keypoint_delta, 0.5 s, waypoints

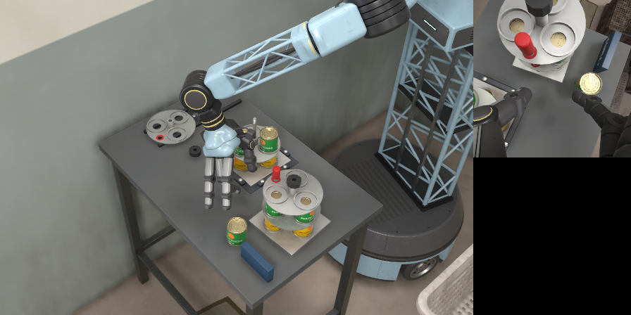R 14 1181 1062, 40 89 -21, -49 1 -87, 64, tips 0 -45 176, 30 124 157, 0 43 178, -30 124 157. Base. Camera 1324, 0 72 69, 100 0 0

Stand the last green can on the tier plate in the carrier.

R488567454507486403435484462t500500500i500500500m500500500r500499500 B500500500
